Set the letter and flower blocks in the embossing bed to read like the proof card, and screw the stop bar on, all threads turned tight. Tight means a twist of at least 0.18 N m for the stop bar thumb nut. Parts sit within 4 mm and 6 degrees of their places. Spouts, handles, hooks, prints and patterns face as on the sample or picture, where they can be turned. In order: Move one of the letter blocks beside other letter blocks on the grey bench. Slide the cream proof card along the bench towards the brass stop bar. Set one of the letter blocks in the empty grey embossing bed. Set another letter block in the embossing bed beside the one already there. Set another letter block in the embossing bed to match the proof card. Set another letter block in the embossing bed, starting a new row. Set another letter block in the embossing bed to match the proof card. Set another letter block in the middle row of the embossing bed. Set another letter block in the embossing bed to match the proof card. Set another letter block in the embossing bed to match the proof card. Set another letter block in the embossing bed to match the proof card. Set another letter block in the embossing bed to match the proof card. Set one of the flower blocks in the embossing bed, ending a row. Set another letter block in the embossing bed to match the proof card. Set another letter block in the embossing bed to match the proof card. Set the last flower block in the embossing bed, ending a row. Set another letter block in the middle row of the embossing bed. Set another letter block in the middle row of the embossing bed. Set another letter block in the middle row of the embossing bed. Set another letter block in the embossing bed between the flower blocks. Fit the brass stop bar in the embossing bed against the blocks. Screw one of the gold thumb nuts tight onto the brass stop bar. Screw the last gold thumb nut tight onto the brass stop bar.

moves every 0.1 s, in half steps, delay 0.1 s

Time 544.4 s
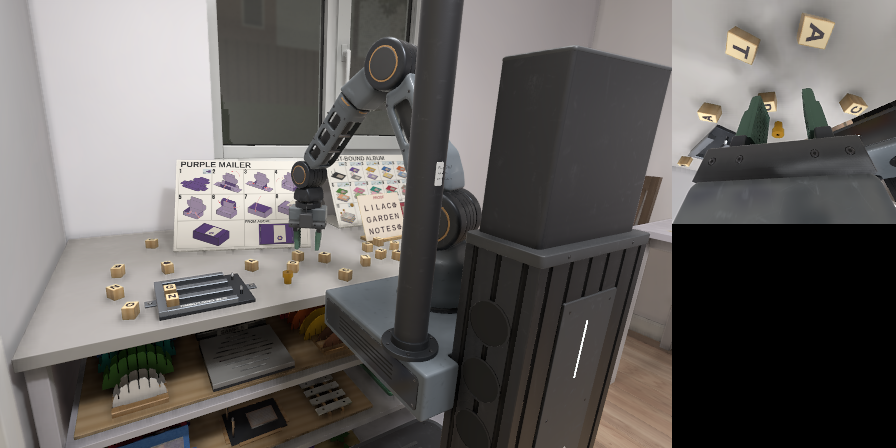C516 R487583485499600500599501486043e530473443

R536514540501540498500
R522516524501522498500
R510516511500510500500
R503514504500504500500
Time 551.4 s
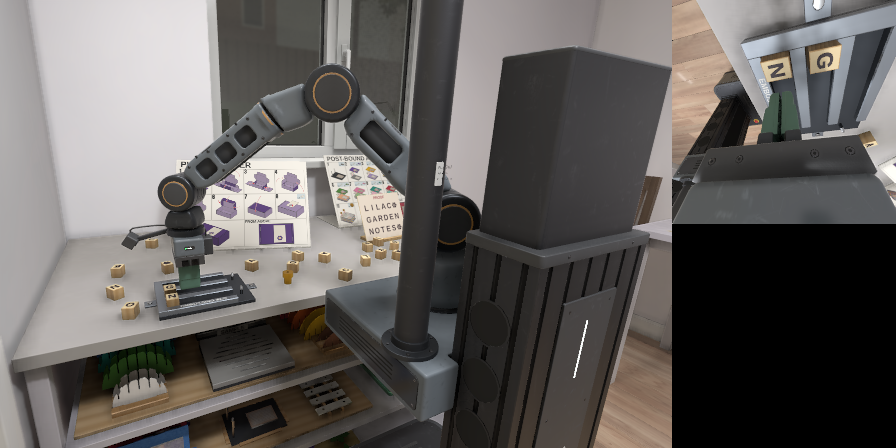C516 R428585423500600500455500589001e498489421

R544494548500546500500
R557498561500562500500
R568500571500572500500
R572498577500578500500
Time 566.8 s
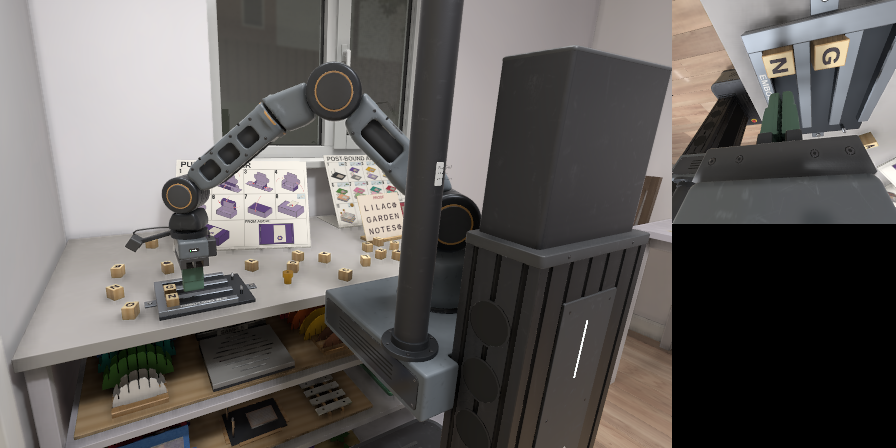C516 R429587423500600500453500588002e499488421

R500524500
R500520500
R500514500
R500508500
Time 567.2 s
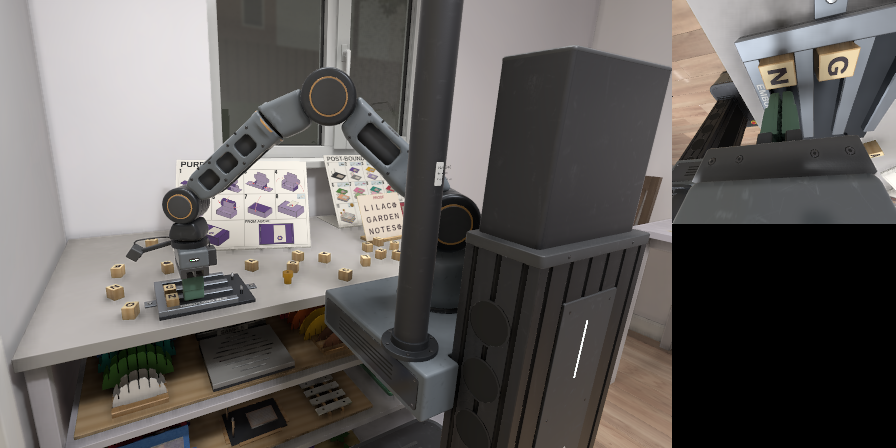C516 R429591423500600500453500588002e497491421

R496502498
R493500497
R491500496
R491500496
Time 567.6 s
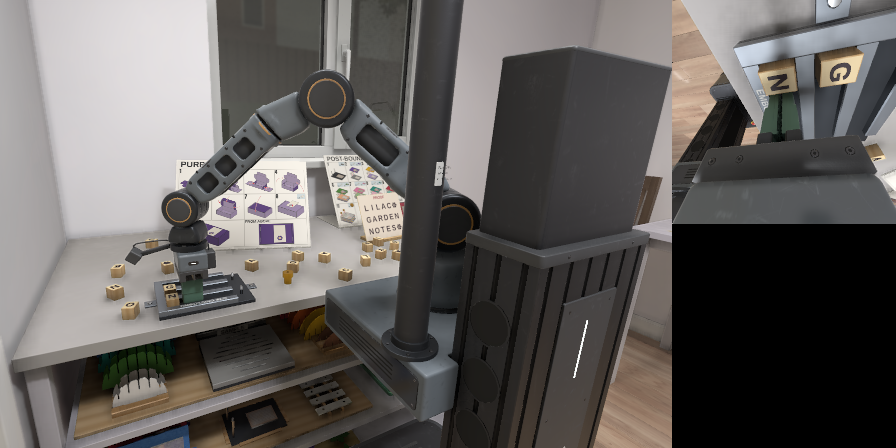C516 R429593423500600500453500588002e496492421

R491500496
R493500497
hold
R498500499499500502500
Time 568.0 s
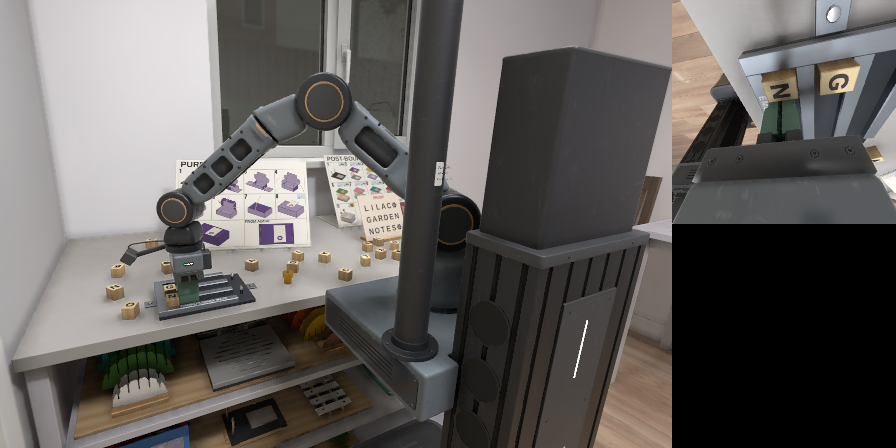C516 R427593422500600500453500588002e495493421

hold
hold
R500500500
R502498501
R504498502
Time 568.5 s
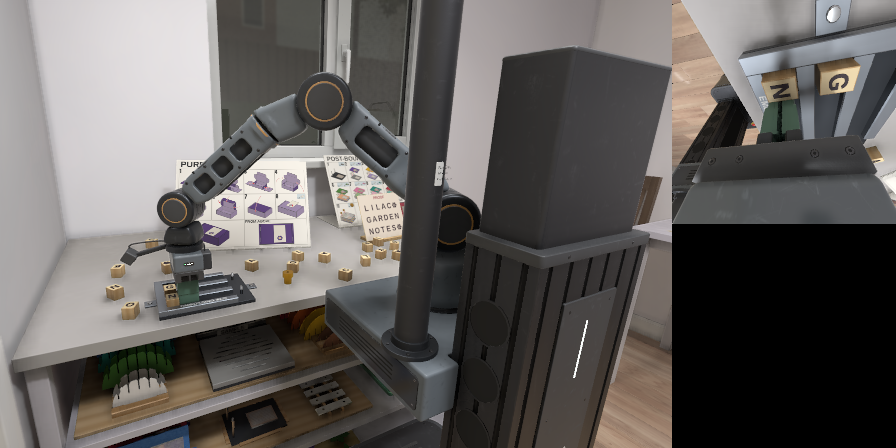C516 R427593422500600500453500588002e495493421

hold
hold
hold
R500488500
R500474500
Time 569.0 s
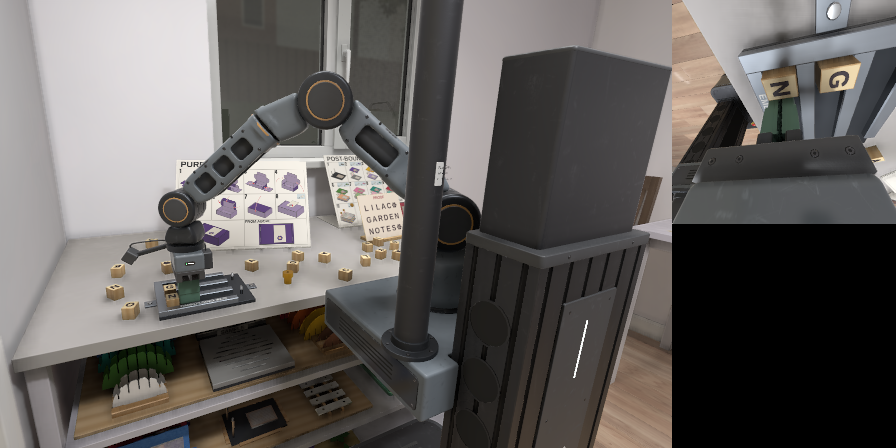C516 R427592422499600500453500588002e496492421

R496460498500502500500
R491456496501506498540
R472466489501512498540
R453482482500518500540
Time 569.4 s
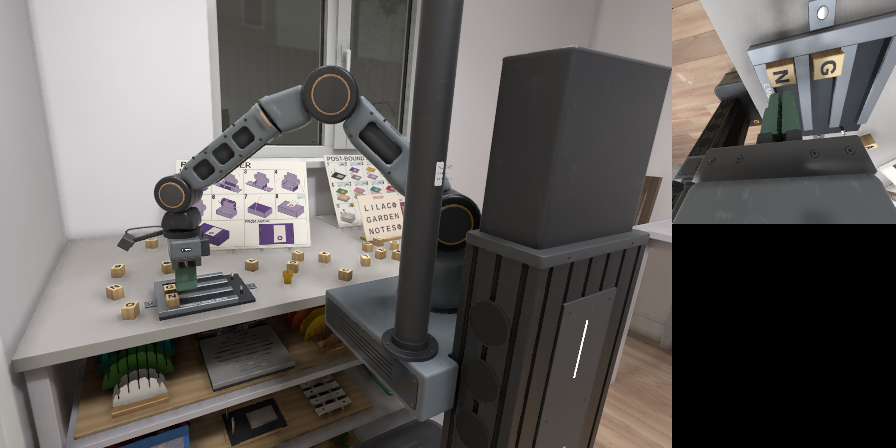C516 R426584421500600500455500590002e498490421

R435496473500526500540
R426504469500532500540
R430512471500530500536
R444516478498524499500
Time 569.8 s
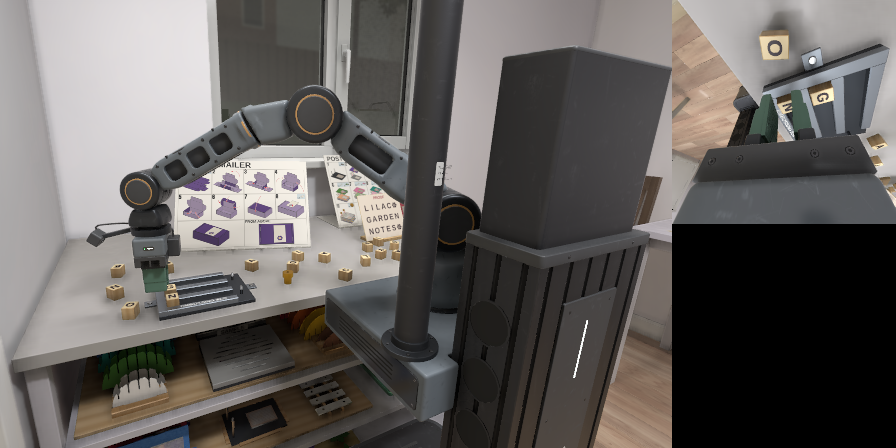C516 R412584416500600500474500597024e491498418

R465516485500514500500
R481516493500506500500
R495514497
R500510500
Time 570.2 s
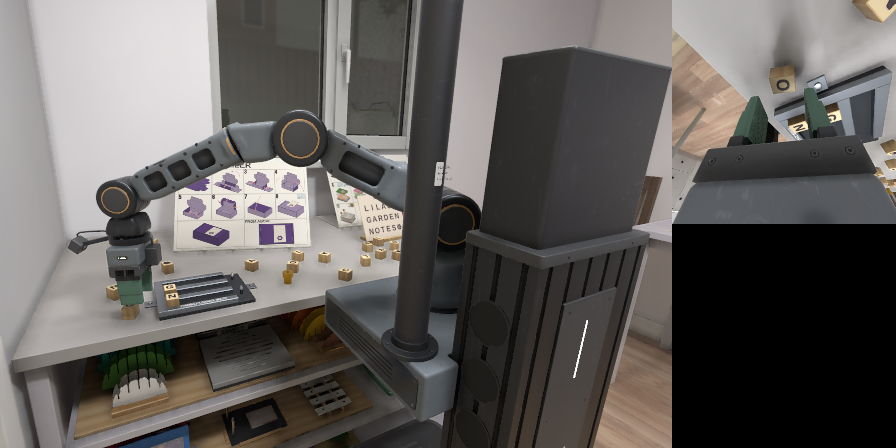C516 R405587413501600500483500598047e485508417

hold
hold
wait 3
R495506502500504500500
R490512502499504502500
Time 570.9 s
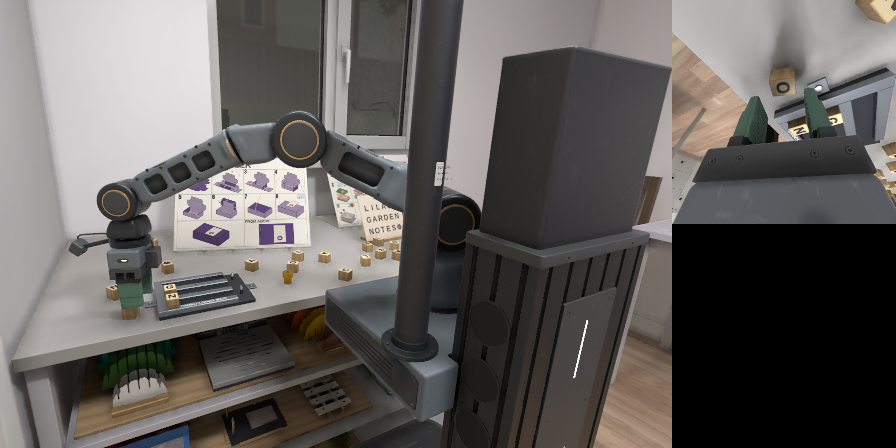C516 R406588413501600500483500598047e485509417

R490518502499504502500
R496518500
R498520499
R500516500502500501476
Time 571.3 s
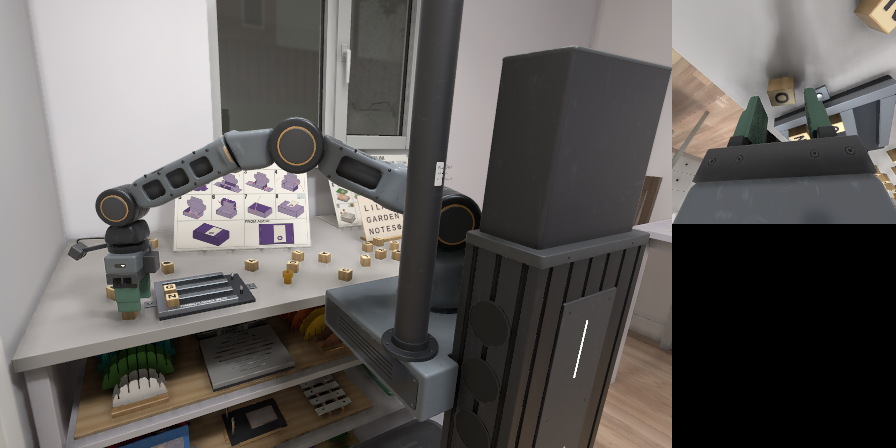C516 R404591413500600500485500599047e483511417

R500510500
R500506500500500500500
hold
hold
